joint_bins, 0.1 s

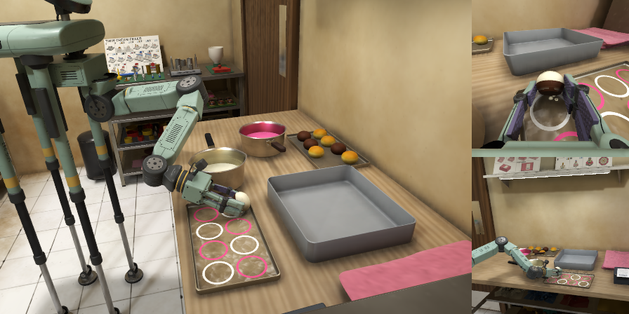R joints 7 100 110 104 -28 -90 67, 732 -444 33, 93 -15 -34, -16 -99 0, 47. Torso joints 596. Base. Camera 780 -1249 556, -5 90 -43, 100 3 -5

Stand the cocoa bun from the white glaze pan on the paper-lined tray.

128 128 128 128 128 128 128 97 128 128 128 128
